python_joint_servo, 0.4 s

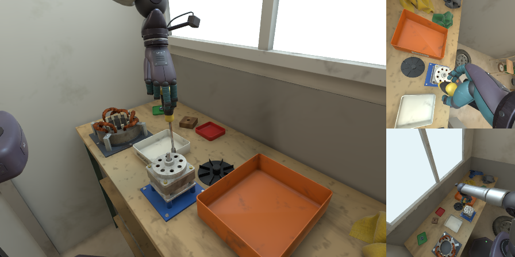R joints 9 27 -9 91 -13 67 101, 506 -161 1125, 11 34 -94, -38 -85 -35, 44, tips 16 18 124, 24 76 126, 6 77 125, -10 40 66, -22 39 59. Torso joints 797. Base. Camera 221 -652 1360, 51 69 -51, 78 -62 -5
arm.servo_j([0.155, 0.479, -0.164, 1.582, -0.224, 1.162, 1.767])
arm.gripper.move(0.044)
arm.move_thumb(0.016, 0.018, 0.124)
arm.move_index(0.024, 0.076, 0.126)
arm.move_middle(0.006, 0.077, 0.125)
arm.move_ring(-0.010, 0.040, 0.066)
arm.move_little(-0.022, 0.039, 0.059)
torso.move(0.797)
base.move(0.000, 0.000, 0.000)

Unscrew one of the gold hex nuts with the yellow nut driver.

arm.servo_j([0.097, 0.524, -0.322, 1.535, 0.124, 1.309, 2.642])
arm.move_thumb(0.015, 0.018, 0.124)
arm.move_middle(0.007, 0.078, 0.125)
arm.move_little(-0.021, 0.039, 0.059)
